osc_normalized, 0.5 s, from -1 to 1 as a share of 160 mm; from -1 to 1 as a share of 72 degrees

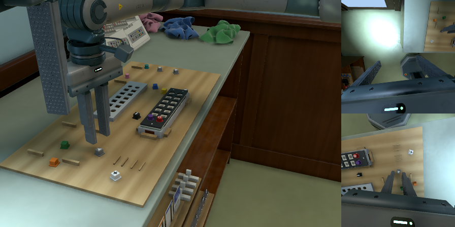R 622 -74 62, -1 0 -100, 44 90 -1, 27. L 540 261 283, 0 0 -100, 0 -100 0, 128. Base. Camera 358 489 459, 16 -85 -50, -98 -19 1

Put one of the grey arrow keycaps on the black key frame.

[-0.002, 0.002, -0.034, -0.002, 0.000, 0.003, 0.58, 0.000, 0.000, 0.000, 0.000, 0.000, 0.000, -1.00, 0.000, 0.000, 0.000]
